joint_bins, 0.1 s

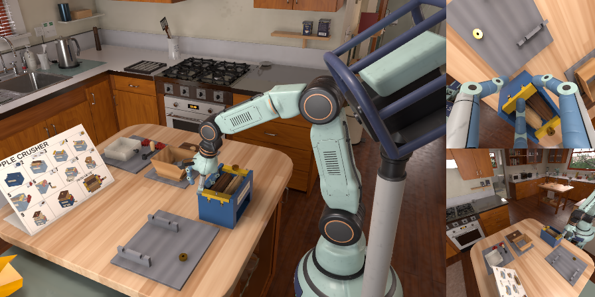R joints 16 5 111 1 44 65, 450 -132 1126, 24 -8 -97, 13 -98 11, 46, tips 0 -31 146, 27 15 147, -27 16 146. Torso joints 307. Base. Camera 194 823 1845, 15 -85 -50, -99 -17 -1

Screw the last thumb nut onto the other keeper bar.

116 135 121 127 137 130 82 128 128 128 128 128 128 128 128 128 128 128 128 128
